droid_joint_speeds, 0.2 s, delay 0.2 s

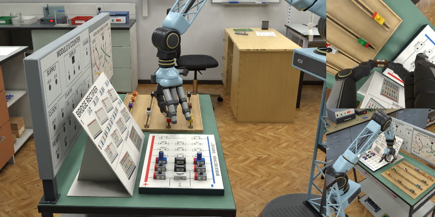R joints 22 49 28 97 -32 43 -86, 761 -22 103, -1 0 -100, -30 95 1, 28, tips 0 -27 174, 30 103 173, 0 25 177, -30 99 175. Torso joints 620. Camera 1096 1321 630, -22 -91 -35, -97 23 -1

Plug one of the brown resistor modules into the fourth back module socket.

[-0.11, 0.15, 0.21, -0.18, -0.24, 0.20, -0.37, 0.91, 0.000, 0.000, 0.000, 0.000, 0.000, 0.000, 0.000, 0.000, 0.000, 0.000, 0.000, 0.000, 0.001]
